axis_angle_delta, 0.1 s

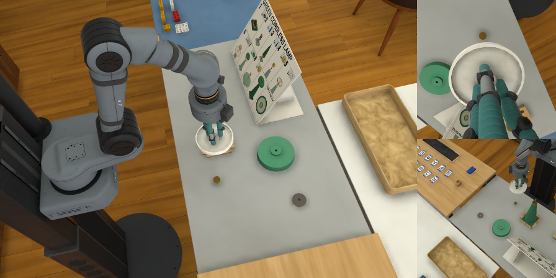R 464 45 286, 0 0 -100, -98 -21 0, 25. Camera 420 -563 1244, 2 53 -85, 98 -19 -10

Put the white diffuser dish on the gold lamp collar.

position: 0.6 4.5 2.9; rotation: 0.51 0.83 0.22 0.3; gripper: 1.6
